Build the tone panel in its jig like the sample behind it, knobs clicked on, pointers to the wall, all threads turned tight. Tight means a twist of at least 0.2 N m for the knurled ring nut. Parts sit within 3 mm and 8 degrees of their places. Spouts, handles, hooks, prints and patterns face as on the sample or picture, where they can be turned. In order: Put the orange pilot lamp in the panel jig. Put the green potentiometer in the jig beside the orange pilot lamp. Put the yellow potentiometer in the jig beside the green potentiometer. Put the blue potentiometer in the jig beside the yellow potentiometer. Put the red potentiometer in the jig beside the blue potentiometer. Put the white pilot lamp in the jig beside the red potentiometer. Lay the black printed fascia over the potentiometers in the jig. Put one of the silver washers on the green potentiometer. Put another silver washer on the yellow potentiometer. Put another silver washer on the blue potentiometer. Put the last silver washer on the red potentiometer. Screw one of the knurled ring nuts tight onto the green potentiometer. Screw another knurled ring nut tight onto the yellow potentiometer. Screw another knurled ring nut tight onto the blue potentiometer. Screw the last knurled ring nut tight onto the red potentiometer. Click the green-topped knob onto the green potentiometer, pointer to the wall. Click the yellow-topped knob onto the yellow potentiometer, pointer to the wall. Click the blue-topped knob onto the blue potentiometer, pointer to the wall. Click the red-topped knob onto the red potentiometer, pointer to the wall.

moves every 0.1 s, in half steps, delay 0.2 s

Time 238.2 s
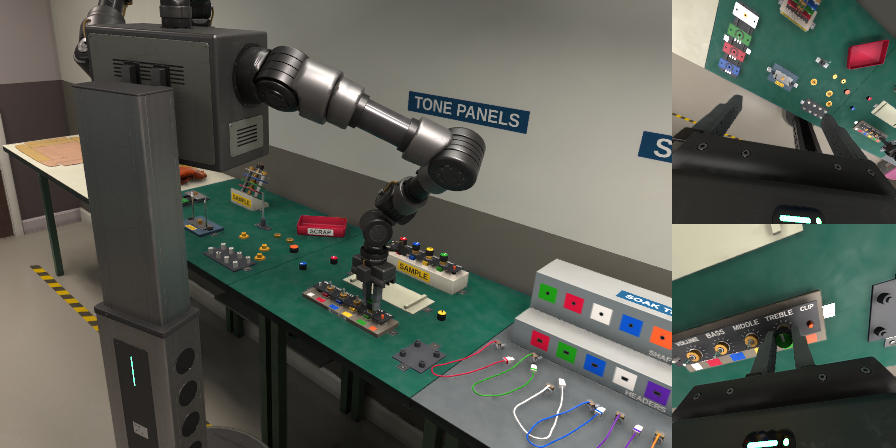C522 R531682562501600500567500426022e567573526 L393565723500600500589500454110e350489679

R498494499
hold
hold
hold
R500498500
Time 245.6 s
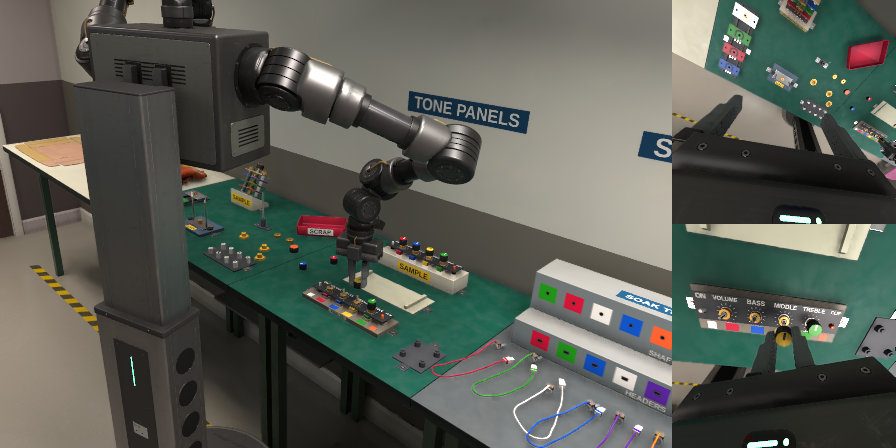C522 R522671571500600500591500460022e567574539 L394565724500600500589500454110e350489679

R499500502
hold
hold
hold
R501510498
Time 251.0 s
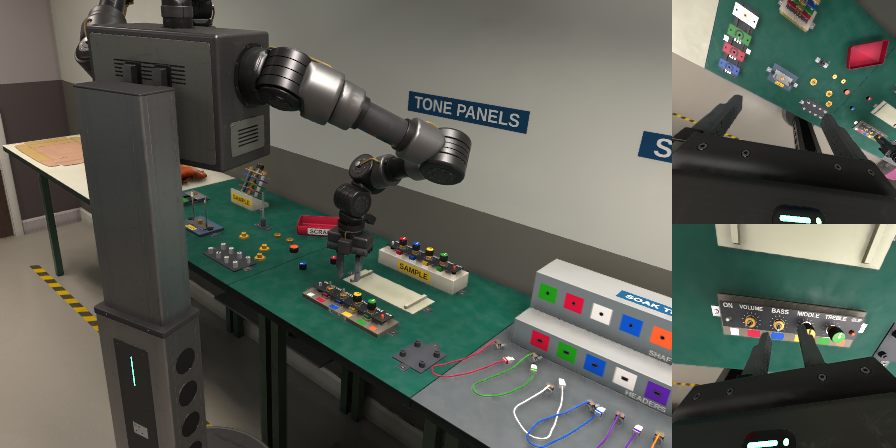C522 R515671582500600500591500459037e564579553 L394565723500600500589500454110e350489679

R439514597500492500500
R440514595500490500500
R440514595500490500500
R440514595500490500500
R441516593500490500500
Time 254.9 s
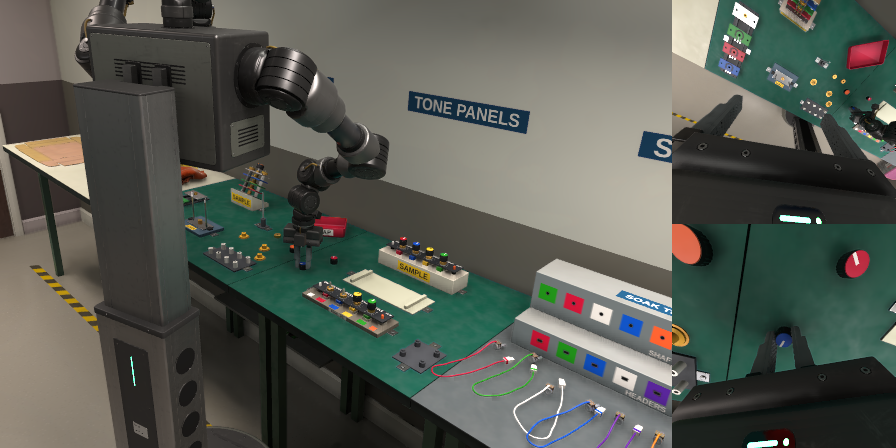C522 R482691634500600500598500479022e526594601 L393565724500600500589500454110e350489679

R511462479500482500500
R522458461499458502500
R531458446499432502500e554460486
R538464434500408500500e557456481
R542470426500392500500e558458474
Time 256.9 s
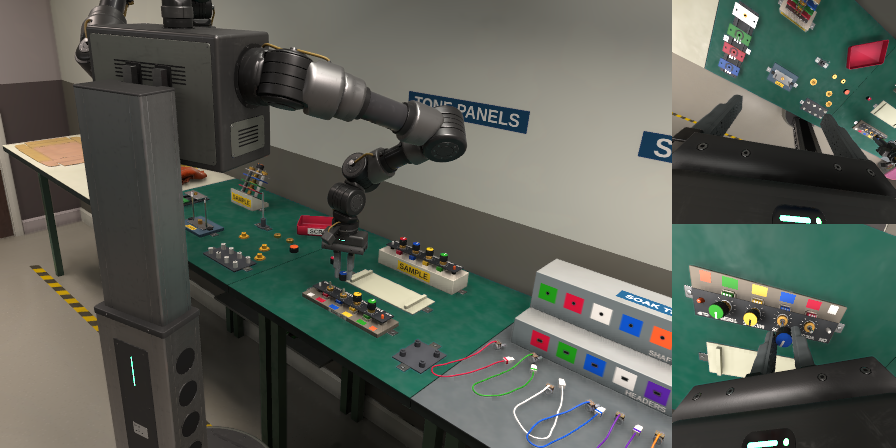C522 R512671580500600500403500524022e565569565 L394565723500600500589500454110e350489679

hold
hold
R500500500500500500500
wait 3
R501510498
R501522498
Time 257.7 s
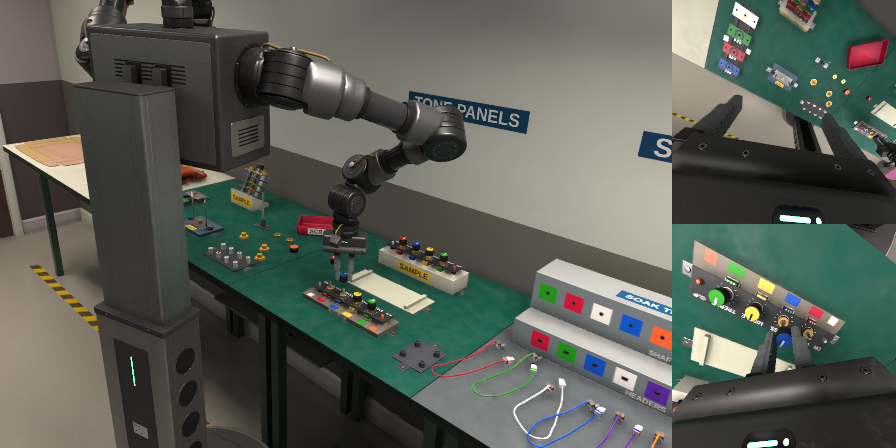C522 R513672580500600500400500508022e565569566 L393565724500600500589500454110e350489679

R501526498
R501522498
R503518500
R500514500
R500510500
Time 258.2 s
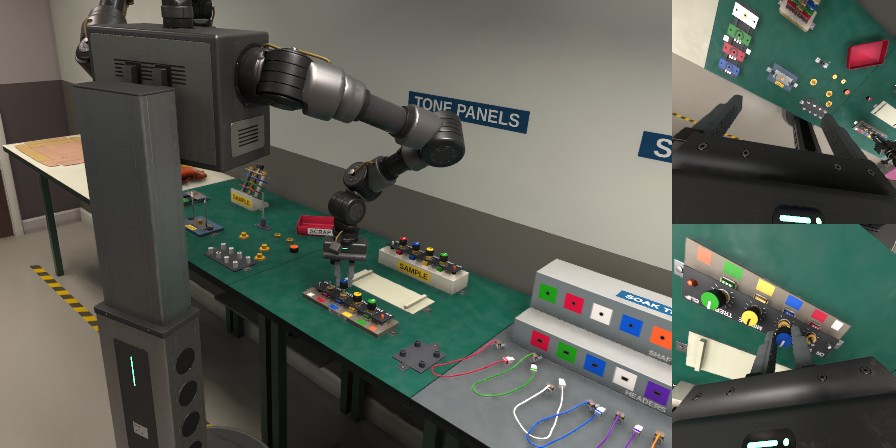C522 R513677580500600500400500508022e564572565 L394565724500600500589500454110e350489679

R500508500
hold
hold
hold
R498508499
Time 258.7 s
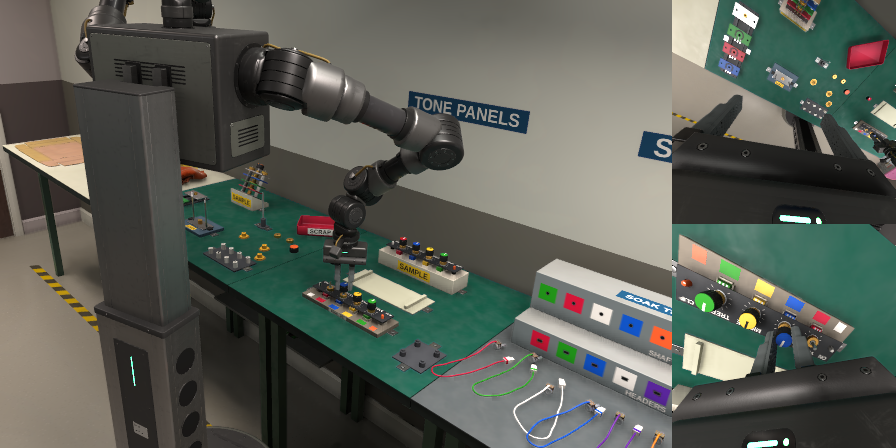C522 R513679580500600500400500508022e564574564 L393565724500600500589500454110e350489679

R500518500
R500520500
R500518500
R500522500
R500526500
R501526498
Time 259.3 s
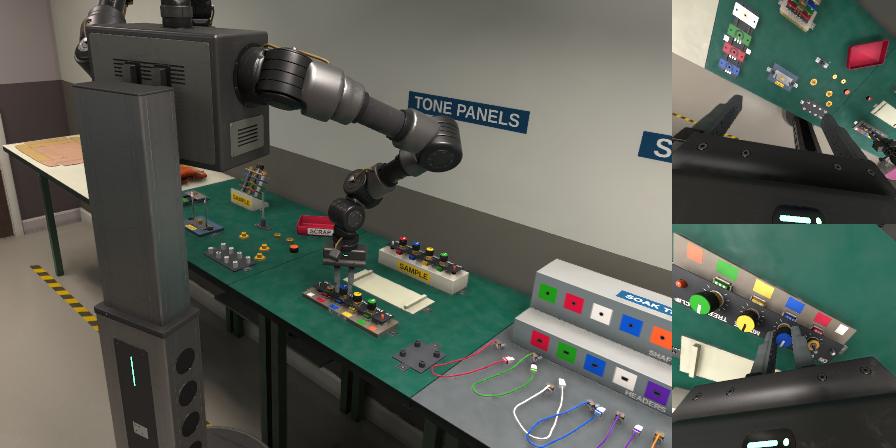C522 R513681580500600500400500508022e563575564 L393565723500600500589500454110e350489679

R501524498
hold
hold
hold
R501512498
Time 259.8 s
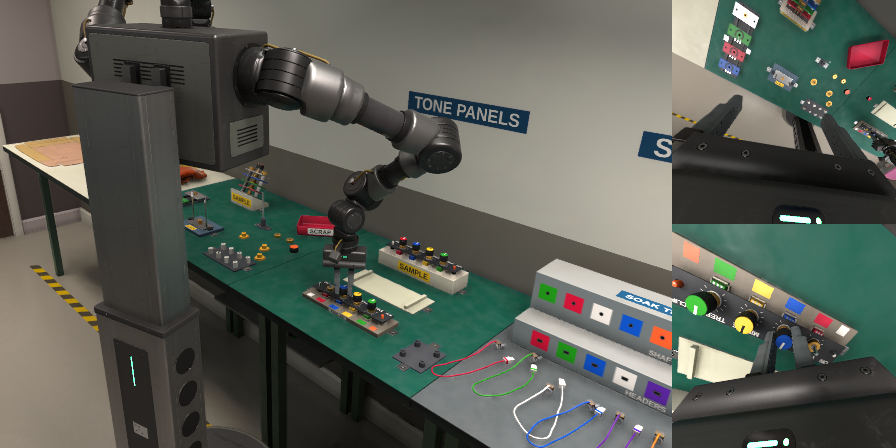C522 R513682580500600500400500508022e563576563 L393565723500600500589500454110e350489679

R501504498
R501500498
R501498498
R500496500
hold
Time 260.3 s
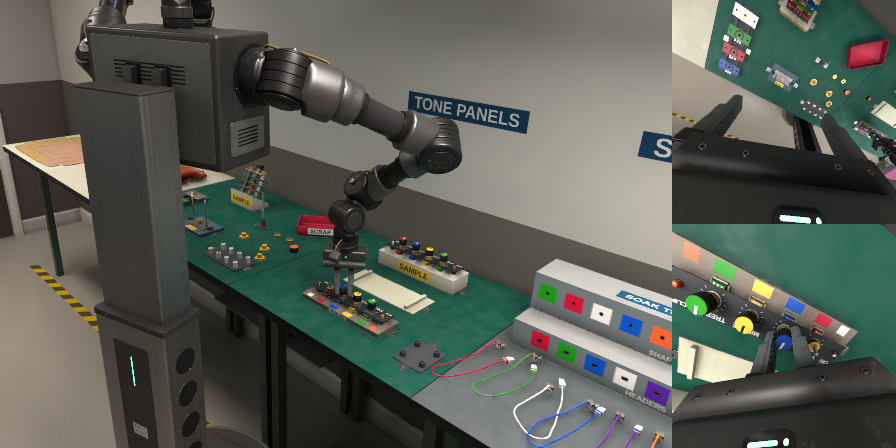C522 R513682580500600500400500508022e563576564 L393565724500600500589500454110e350489679

R500496500
hold
hold
hold
hold
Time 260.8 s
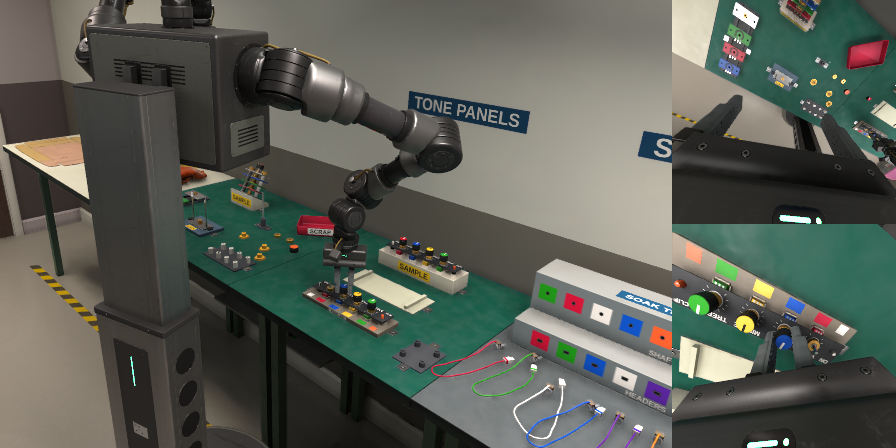C522 R513681580500600500400500508022e563575564 L393565724500600500589500454110e350489679

hold
R498502499
R498506499
R500506500
R500504500500500500510
hold
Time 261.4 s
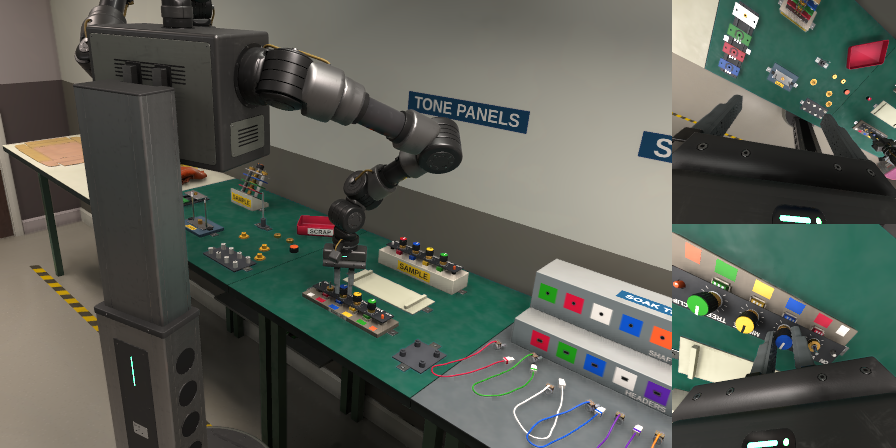C522 R513682580500600500400500508022e563576564 L393565724500600500589500454110e350489679

hold
hold
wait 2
R500488500
R500476500
R500470500
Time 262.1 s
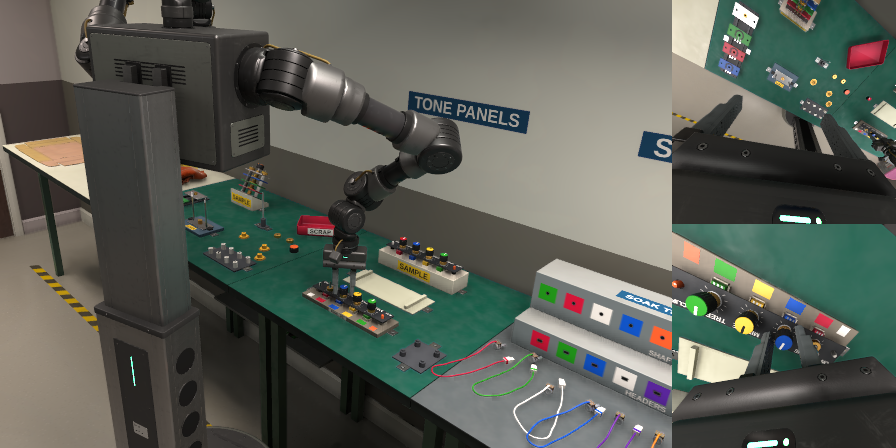C522 R513682580500600500400500508032e563576564 L393565724500600500589500454110e350489679

R500474500
R500482500
R502490501
R500494500
hold
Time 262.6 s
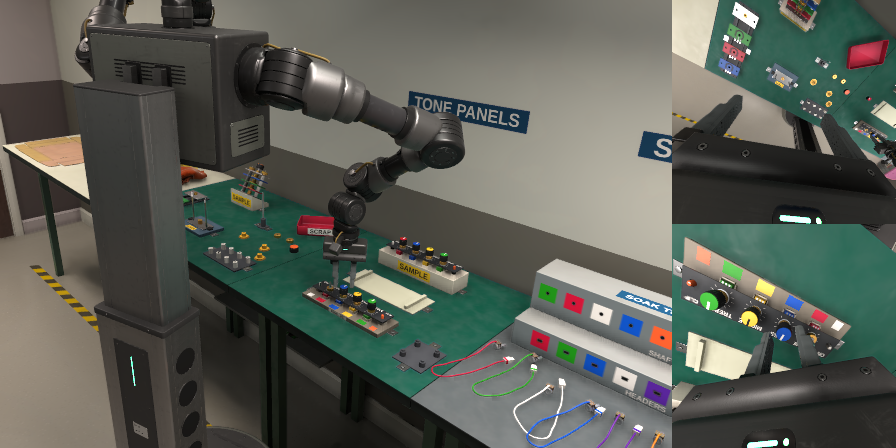C522 R513676580500600500400500508032e565572564 L393565724500600500589500454110e350489679

hold
R500500500500500500468
hold
hold
hold
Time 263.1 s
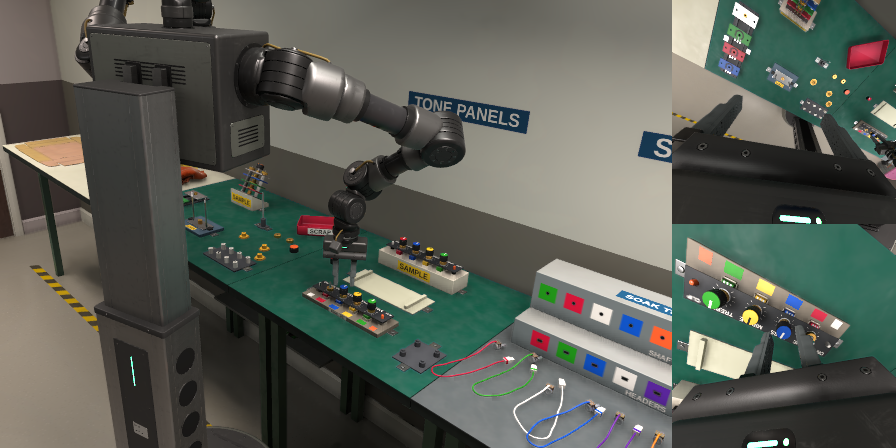C522 R513676580500600500400500508028e565572564 L393565724500600500589500454110e350489679

hold
hold
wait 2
R500510500e498502506
R500518500
R500520500
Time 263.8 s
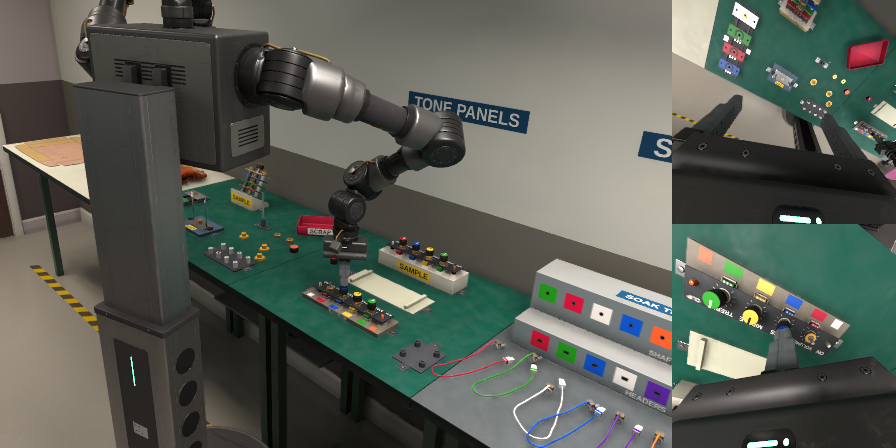C522 R513676580500600500400500508000e565572564 L393565724500600500589500454110e350489679

R498520499
R498524499
R500528500
R501530498
hold
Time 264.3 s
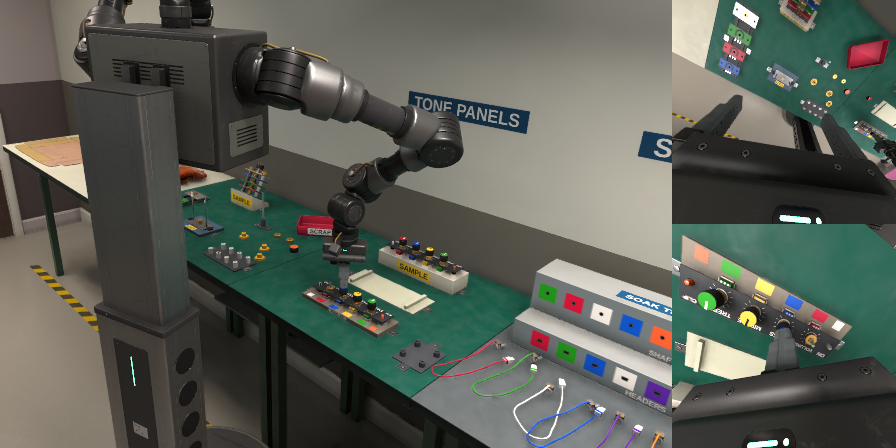C522 R513677580501600500400501508000e564573565 L393565723500600500589500454110e350489679

hold
R501520498
R501512498
R501504498
R501498498
R498494499
R498492499500500500531
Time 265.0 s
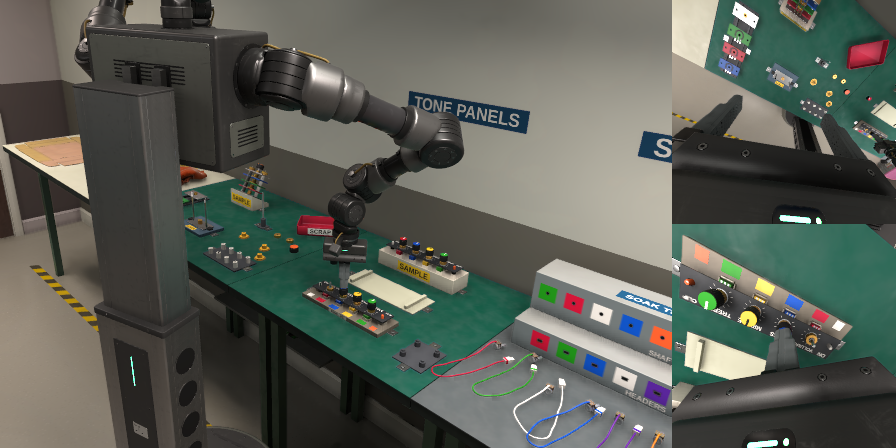C522 R513677580500600500400500508000e564573565 L393565724500600500589500454110e350489679

hold
R500498500
hold
hold
hold
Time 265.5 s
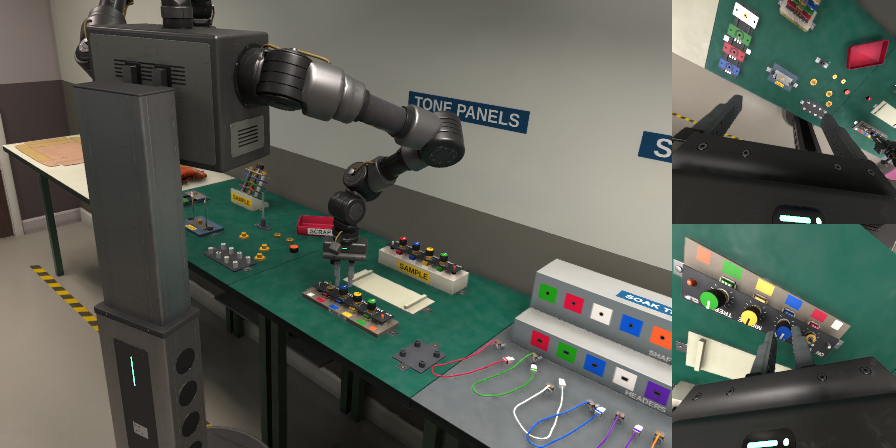C522 R513676580500600500400500508029e564572565 L393565724500600500589500454110e350489679

hold
hold
R500510500
R500522500
R500524500
R500518500
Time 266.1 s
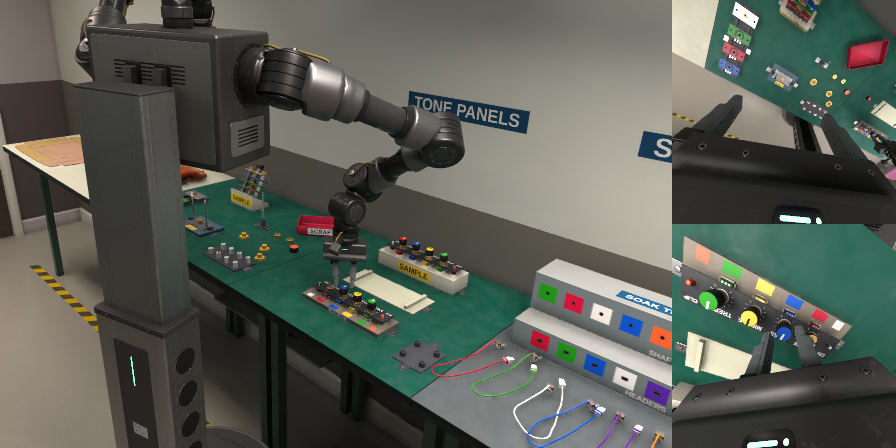C522 R513678580500600500400500509031e564573564 L393565724500600500589500454110e350489679

R498510499
hold
R500502500
R500500500500500500469
R500500500
hold
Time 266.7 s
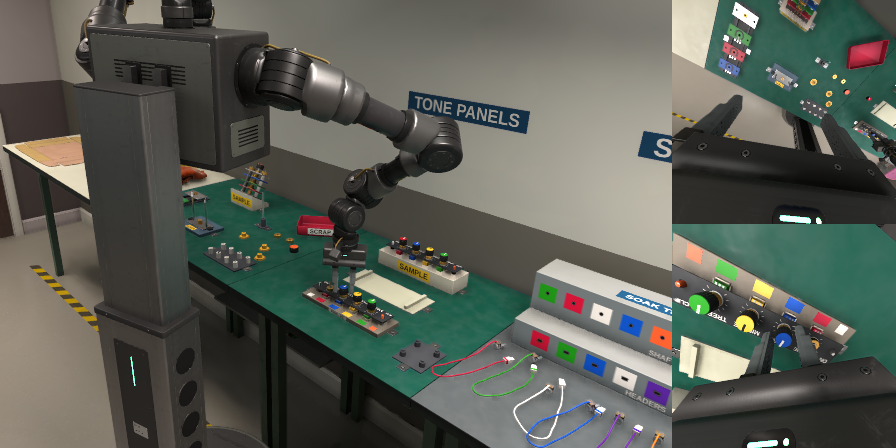C522 R513681580500600500400500508031e563575564 L393565724500600500589500454110e350489679

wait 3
R500498500
R500496500
hold
R500496500
hold
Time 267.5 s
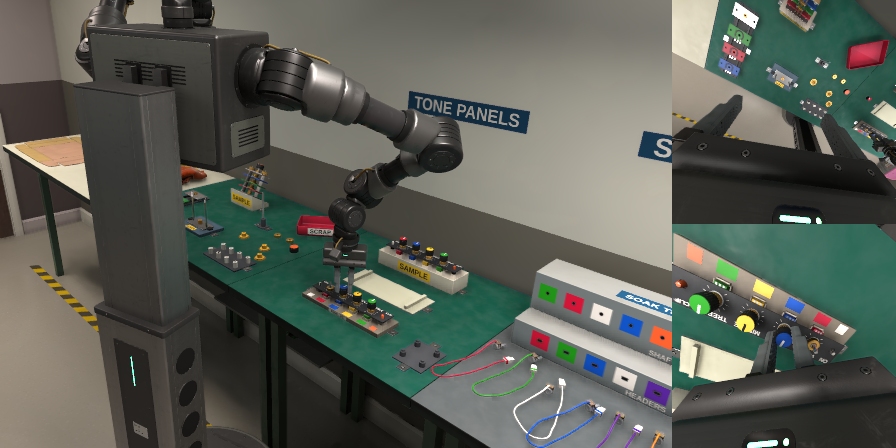C522 R513681580500600500400500508022e563575564 L394565724500600500589500454110e350489679

hold
hold
R500502500
R500504500500500500515
R500504500
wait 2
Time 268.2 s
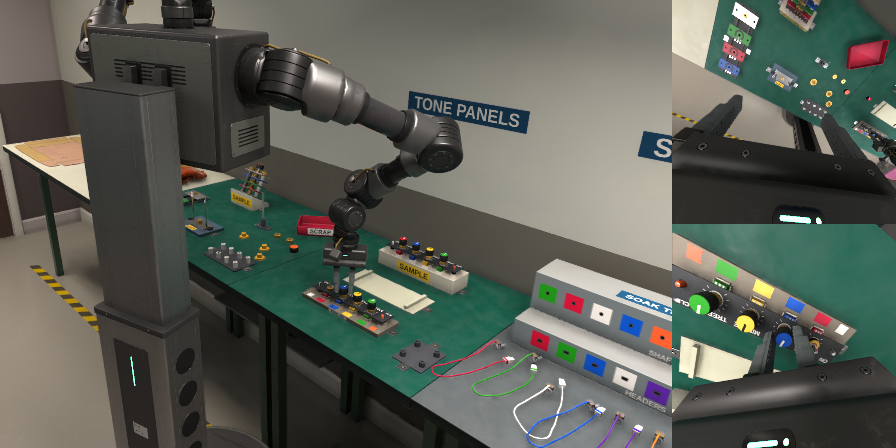C522 R513681580500600500400500509033e563575564 L394565724500600500589500454110e350489679

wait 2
R500488500
R499472502
R499460512
R496456525
R494464554e492470557
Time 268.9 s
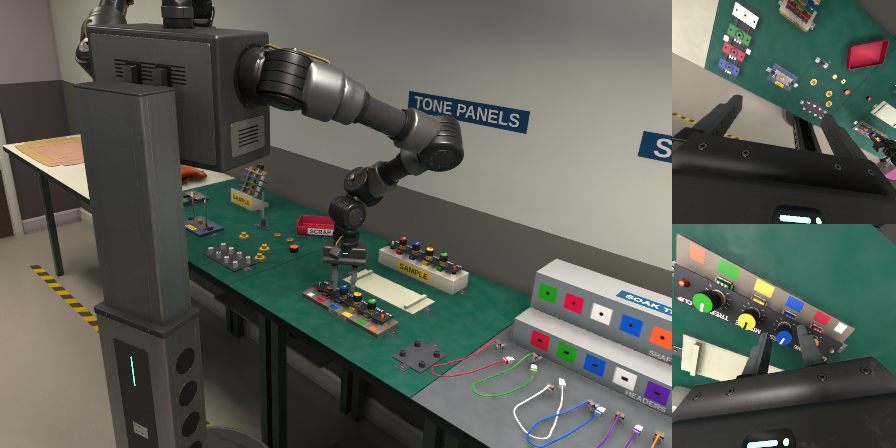C522 R513679580500600500400500508037e564574564 L394565724500600500589500454110e350489679

R492480580
R489496600
R487506609
R488512614
R488514614
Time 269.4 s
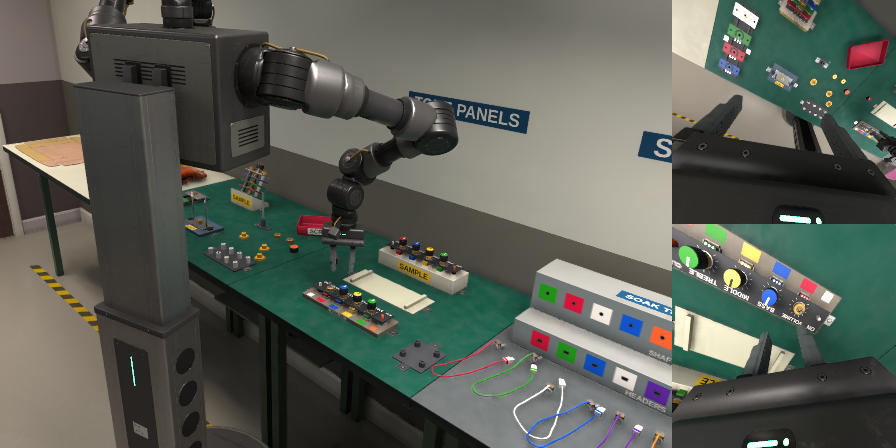C522 R511672595500600500400500508037e561568577 L393565724500600500589500454110e350489679

R488516614
R486516613
R487518609
R488520607
R490524588e441510553
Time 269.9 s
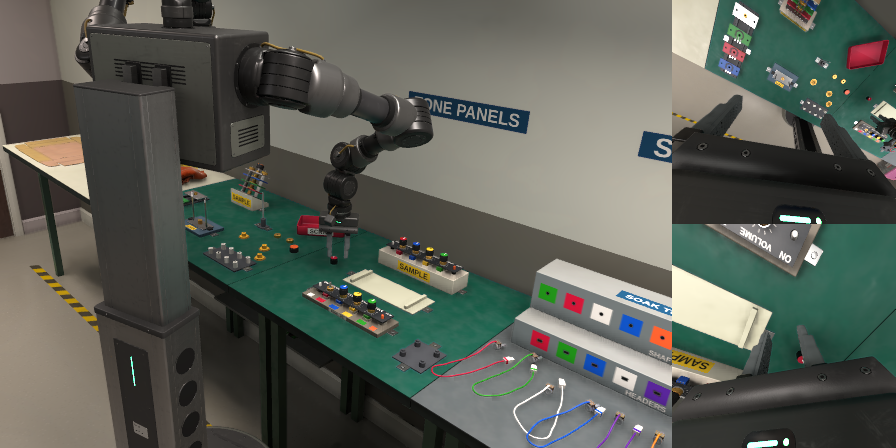C522 R508676624500600499400500508037e549570596 L394565724500600500589500454110e350489679

R492526567
R497524540
R499518517
R502512504
R500506500
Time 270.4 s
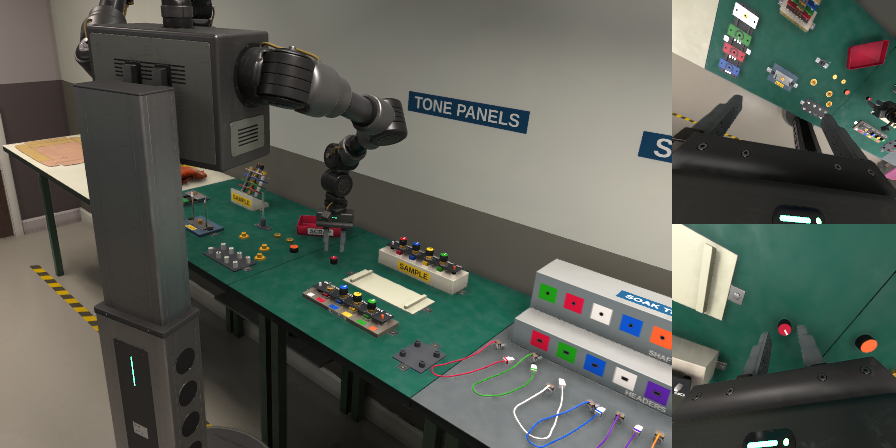C522 R506682645500600500400500508037e535573608 L393565724500600500589500454110e350489679

R500502500
hold
hold
R500510500
R500522500
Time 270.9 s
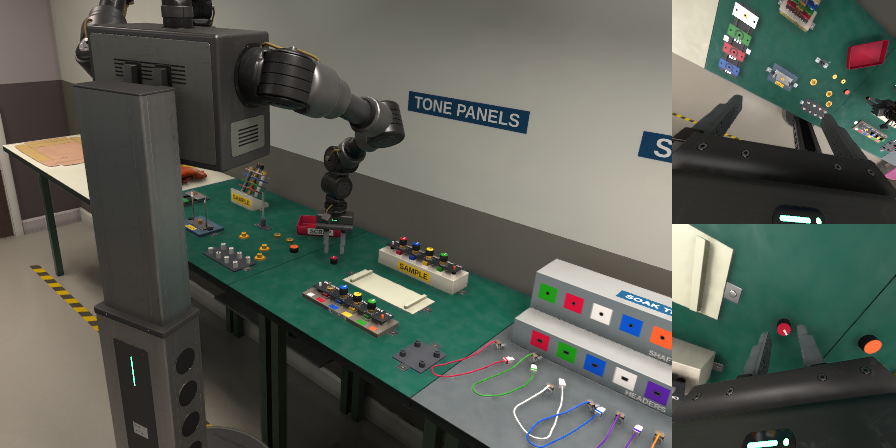C522 R506683645500600500400500508037e534574608 L393565724500600500589500454110e350489679

R500532500
R500532500
R500526500
R500516500
R500508500
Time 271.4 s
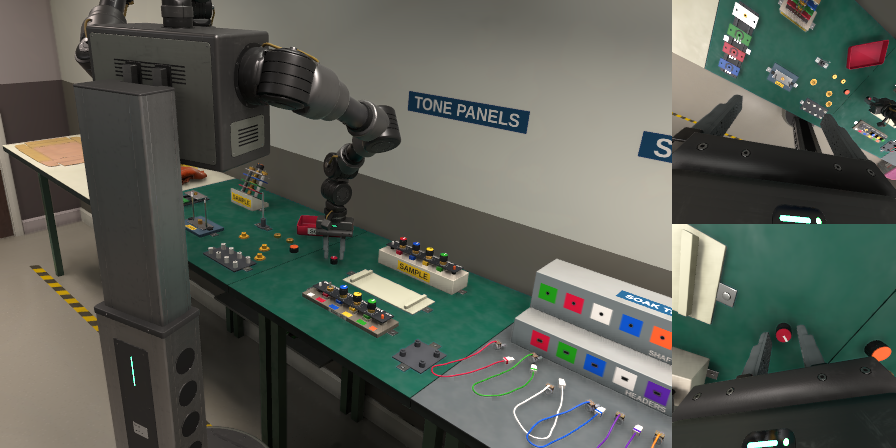C522 R506689645500600500400500508037e532578608 L393565724500600500589500454110e350489679

R500504500
hold
hold
R500498500500500500463
hold
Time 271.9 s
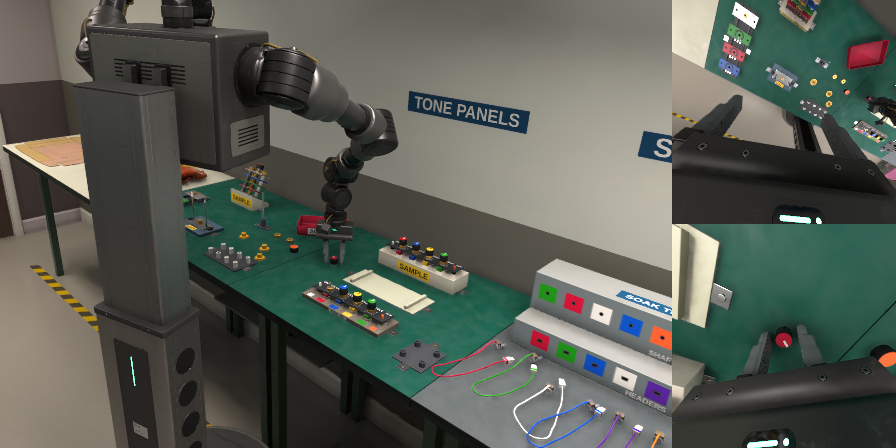C522 R506691645500600500400500508037e531580608 L393565724500600500589500454110e350489679

hold
R500500500
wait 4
R498488499
R499474494500502500500
R500458480500506500500
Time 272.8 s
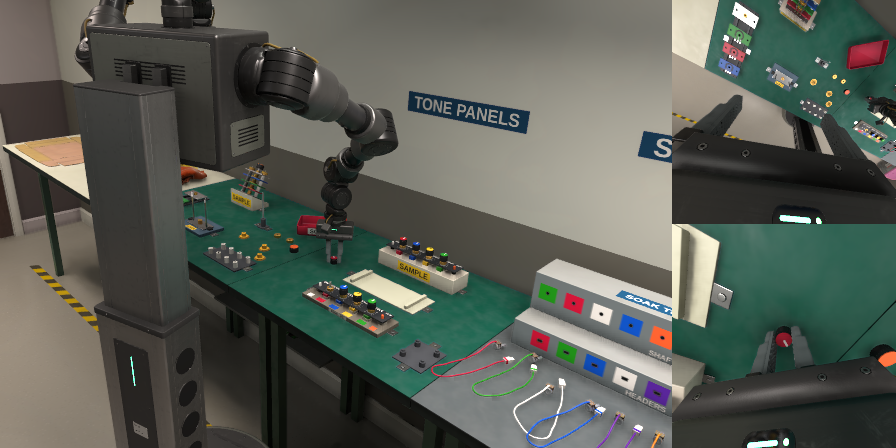C522 R506691645500600500400500508022e531580608 L393565724500600500589500454110e350489679

R499452459500512500500
R500450432500524500500
R497456409500536500500
R496462396500540500500
R497468392497542500500e551494443
